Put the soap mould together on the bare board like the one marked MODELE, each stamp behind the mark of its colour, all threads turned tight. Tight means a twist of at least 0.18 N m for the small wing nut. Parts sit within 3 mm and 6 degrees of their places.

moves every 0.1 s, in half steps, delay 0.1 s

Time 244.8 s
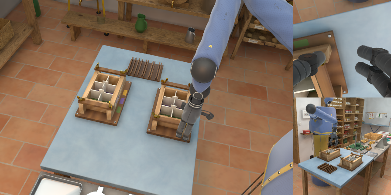C548 R564751428501600500440501420051t500461677i515534678m485534678e600620518

R461496521500558502500t500510498
R469496520501542504500t500511498
R474496519501528504500t500512498
R478496516501514504500t500513497
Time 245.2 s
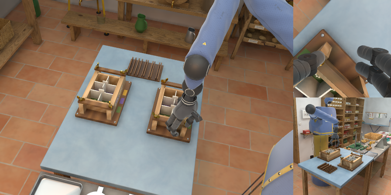C548 R560751431501600499412500453051t500460677i515534678m485534678e602621519

Rt500514497
Rt500515497
Rt500516497
R486498509t500514497i500504500m500503500
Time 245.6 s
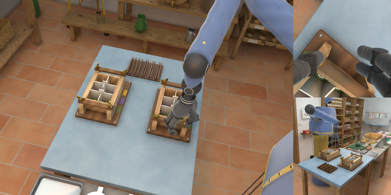C548 R559751431501600499410500457051t500460677i515534678m485534678e603621520

R496496501t500505498i500512500m500512500
R508494489t500497498i500517500m500516499
R511484486t500494498
R508468489t500492499i500508500m500508500e505476495
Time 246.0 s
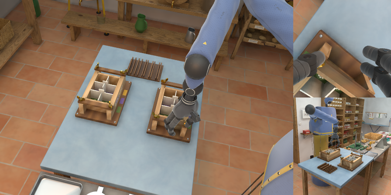C548 R560750431499600500411499455067t500459676i515548678m485547678e602621520

R505452493t500491501e513464496
R505442495t500493501
R503426496t500495501
R500410498
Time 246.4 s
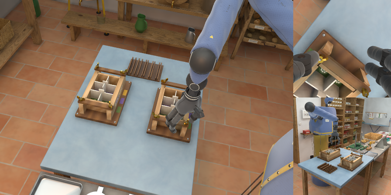C548 R561738430499600500411499454079t500450676i515550678m485551678e605612519

R500406498e536434495
R501412496t500499500
R499428496
R501450496
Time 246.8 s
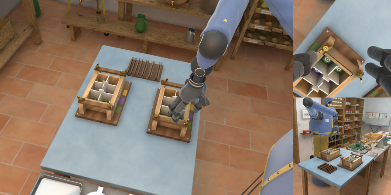C548 R561721430498600500411499454080t500448676i515550678m485551678e612599518

R500474498
hold
hold
hold
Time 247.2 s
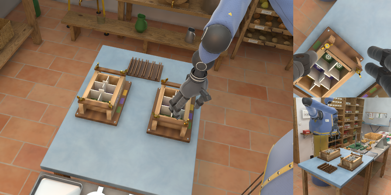C548 R561718430499600500411499454080t500448676i515550678m485551678e613597518

hold
hold
hold
hold
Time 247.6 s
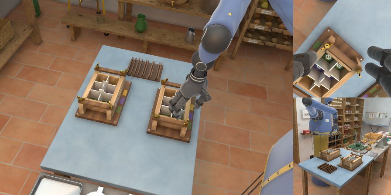C548 R561718430499600500411499454080t500448676i515550678m485551678e613597518

hold
hold
hold
hold
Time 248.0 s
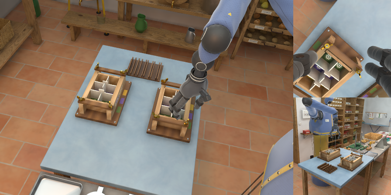C548 R561718430499600500411499454080t500448676i515550678m485551678e613597518

done
